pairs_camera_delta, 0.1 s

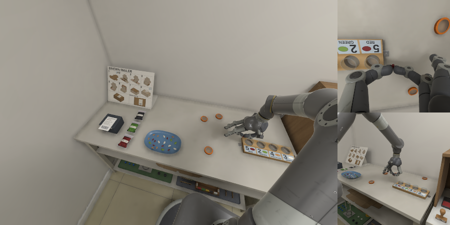R 466 147 783, -11 66 75, -95 -30 12, 0, tips 0 -15 158, 30 100 174, 0 9 160, -30 100 174. Base. Camera 763, 0 -68 -73

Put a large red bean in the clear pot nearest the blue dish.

position x=+48 y=+10 z=+6 rotation rx=+0.6 ry=+1.0 rz=+1.1 grip=-1 thumb thumb_x=+0 thumb_y=+2 thumb_z=-1 index index_x=+0 index_y=+0 index_z=+0 middle middle_x=+0 middle_y=-4 middle_z=-2 ring ring_x=+0 ring_y=+0 ring_z=+0 | base forward=+0 left=+0 turn_left=+0.0
